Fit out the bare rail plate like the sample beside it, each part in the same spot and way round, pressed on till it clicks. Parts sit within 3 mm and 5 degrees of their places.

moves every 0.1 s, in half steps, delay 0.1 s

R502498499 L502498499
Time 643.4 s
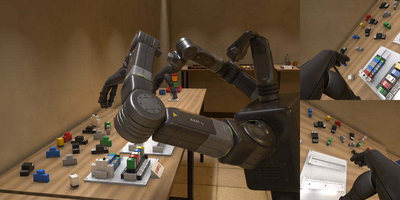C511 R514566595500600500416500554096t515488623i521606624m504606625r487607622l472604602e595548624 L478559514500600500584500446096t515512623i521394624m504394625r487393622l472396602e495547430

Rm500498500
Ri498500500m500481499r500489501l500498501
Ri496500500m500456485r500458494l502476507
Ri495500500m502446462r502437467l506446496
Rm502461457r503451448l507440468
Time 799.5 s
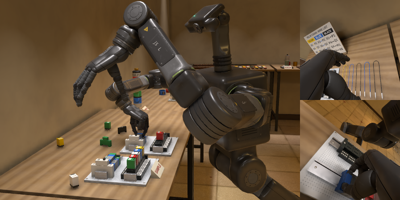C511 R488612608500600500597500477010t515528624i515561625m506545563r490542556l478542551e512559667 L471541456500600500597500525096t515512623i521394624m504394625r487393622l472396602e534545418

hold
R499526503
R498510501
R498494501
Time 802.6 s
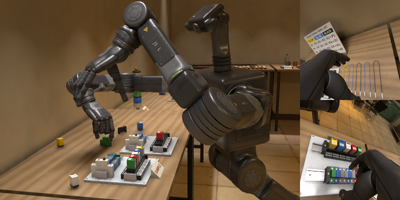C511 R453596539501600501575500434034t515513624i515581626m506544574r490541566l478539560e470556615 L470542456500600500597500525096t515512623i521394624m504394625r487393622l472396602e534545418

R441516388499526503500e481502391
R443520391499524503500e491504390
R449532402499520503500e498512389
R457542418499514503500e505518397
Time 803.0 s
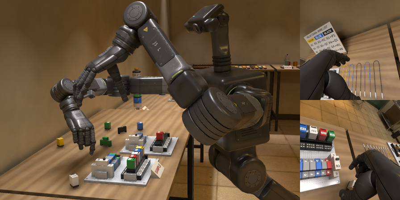C511 R441599515501600501562500422034t515513624i515581626m506544574r490541566l478539560e467556591 L470542456500600500597500525096t515512623i521394624m504394625r487393622l472396602e534544418

R471546447e507520424
R483542474
R493526492
R498508501
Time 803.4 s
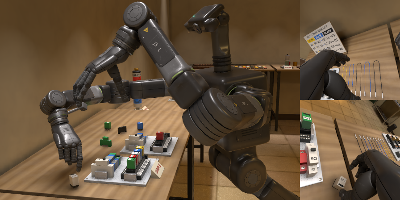C511 R436608505500600500559500419034t515513624i515581626m506544574r490541566l478539560e469560580 L470542456500600500597500525096t515512623i521394624m504394625r487393622l472396602e534545418

hold
hold
hold
hold
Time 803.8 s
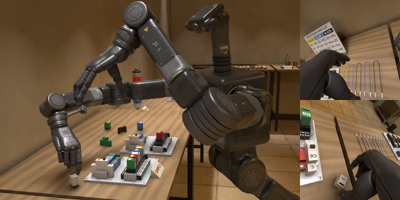C511 R436608504500600500559500419034t515513624i515581626m506544574r490541566l478539560e469560580 L470542456500600500597500525096t515512623i521394624m504394625r487393622l472396602e534545418

R500500504
R500500506
hold
hold
hold
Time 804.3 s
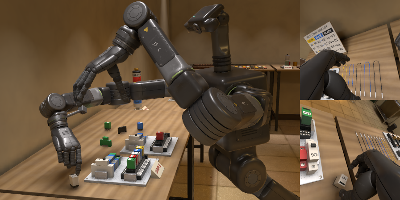C511 R435609505500600500559500419034t515513624i515581626m506544574r490541566l478539560e469560580 L470542456500600500597500525096t515512623i521394624m504394625r487393622l472396602e534545418

R501516504t500505500i500495500
R501534504
R501544504t500505500i500495500
R501540504t500504500i500494500
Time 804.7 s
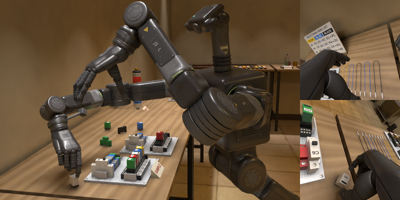C511 R435613505500600500559500419028t515517624i515576626m506544574r490541566l478539560e469563580 L470542456500600500597500525096t515512623i521394624m504394625r487393622l472396602e534545418

R501524504t500504500i500493500
Rt500504500i500493500
Rt500504500i500493500
Rt500504500i500493500
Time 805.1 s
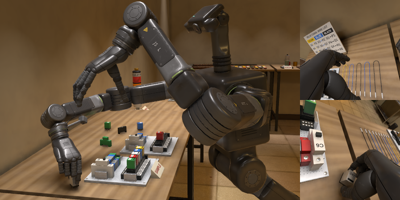C511 R435618505500600500559500419019t515522624i515568626m507544574r490541566l478539560e469565580 L470542456500600500597500525096t515512623i521394624m504394625r487393622l472396602e534545418

Rt500504500i500493500
Rt500505500
Rt500504499i501494498
Rt501510497i502489496m500500498r500500498l501501498
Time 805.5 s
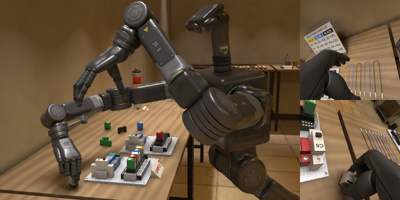C511 R435618505500600500559500419015t515524625i515564627m507544574r490541566l478539560e469565580 L470542456500600500597500525096t515512623i521394624m504394625r487393622l472396602e534545418

R503494501t501515496i502484494m500500497r500500497
R503476501i502486495m500500497l501500497
R503452503m500500497r500500497l500500497
R506422510m500500497e495458515
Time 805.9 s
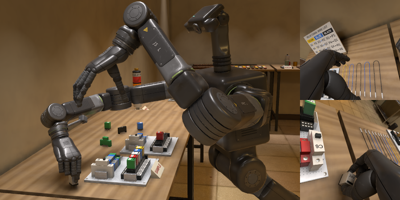C511 R435615505500600500559500419014t515524624i515562625m507544571r490541563l479539557e469563581 L470542456500600500597500525096t515512623i521394624m504394625r487393622l472396602e534545418

R515404518m500500497r500500497l500500498e493448526
R528400532m500500497r499500497l501501498e494450552
R543412550e495460575
R558442572t502516496i502487496m500500497r500501497l500501498
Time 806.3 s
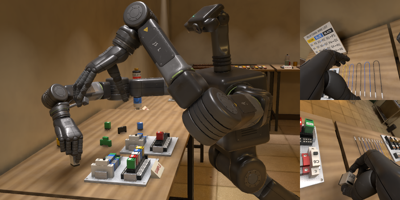C511 R439597510499600500559501419014t515524624i515562625m507544567r490541559l479540554e467553592 L470542456500600500597500525096t515512623i521394624m504394625r487393622l472396602e534545418

R569472583499500498500
R565490578m500500497r500501498l500500498
R554496562
R533500534
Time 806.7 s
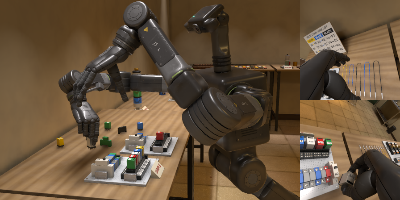C511 R452591525499600500559500419014t515525624i515562625m507544564r490542557l479541552e469553613 L470542456500600500597500525096t515512623i521394624m504394625r487393622l472396602e534545418

Rt501515497m500501499r499502499l500501499
hold
hold
hold
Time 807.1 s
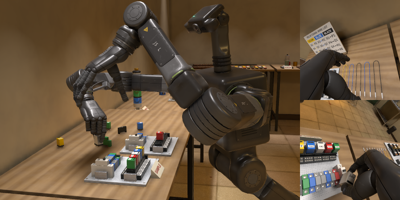C511 R454591528500600500559500419014t515525624i515562625m507545562r490543556l478542551e470554614 L470542456500600500597500525096t515512623i521394624m504394625r487393622l472396602e534545418

hold
B499497500
B495490500
B489478500
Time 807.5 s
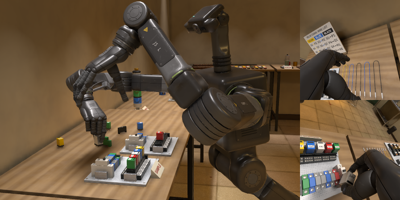C511 R455591528500600500559500419014t515525624i515562625m507545562r489543556l478542551e470554616 L470542456500600501597500525096t515512623i521394624m504394625r487393622l472396602e534545420

B482467500
B477457499
B474450499
B472445499
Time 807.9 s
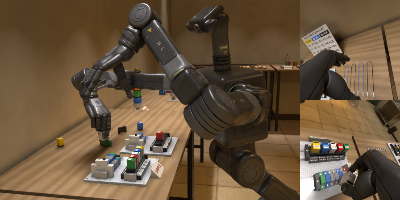C511 R459591546500600500559500419014t515525624i515562625m507545562r489543556l478542551e475554636 L474541474500600500597500525096t515512623i521394624m504394625r487393622l472396602e538544439

B471443500
B470443499
B472446499
B474451499
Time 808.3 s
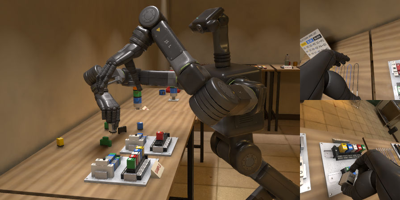C511 R464591572500600500559500419014t515525624i515562625m507545562r489543556l478542551e481554662 L480542501500600500597500525096t515512623i521394624m504394625r487393622l472396602e544545465

B478458500
B483466500
B488477500
B494489499
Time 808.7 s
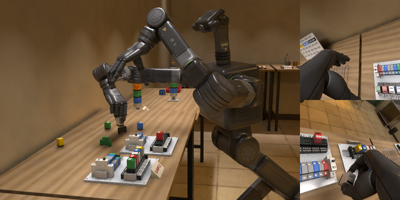C511 R469591592500600499559500419014t515525624i515562625m507545562r489543556l478542551e485554678 L484541520500600500597500525096t515512623i521394624m504394625r487393622l472396602e548545482

hold
hold
hold
hold
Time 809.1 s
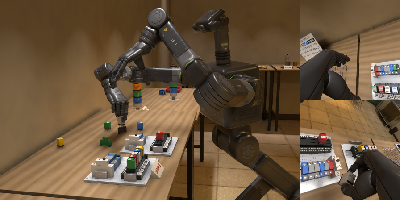C511 R469591592500600500558500419014t515525624i515562625m507545562r489543556l478542551e485554679 L484542520500600501597500525096t515512623i521394624m504394625r487393622l472396602e548545482

hold
hold
hold
hold
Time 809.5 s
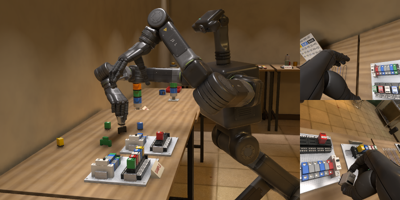C511 R469591593500600500558500419014t515525624i515562625m507545562r489543556l478542551e485554679 L485541521500600500597500525096t515512623i521394624m504394625r487393622l472396602e548545483

hold
hold
R521498505
R541498506500504500500
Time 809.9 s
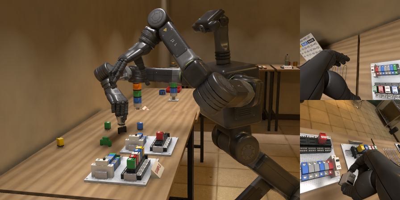C511 R469591593500600500558500419014t515525624i515562625m507545562r489543556l478542551e485554680 L484542521500600500597500525096t515512623i521394624m504394625r487393622l472396602e548545483

R553498505500522500500
R556496506500542500500
R550496506500556500500e523478558
R543498505498564501500e524468551
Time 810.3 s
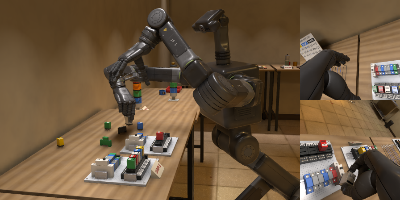C511 R480591594500600500541500409014t515525624i515562625m507545562r489543556l478542551e488552689 L485542521500600500597500525096t515512623i521394624m504394625r487393622l472396602e548545483

R538498504498568501500e523468543
R538498504500568500500
R538498504499568498500
R537498503499568498500
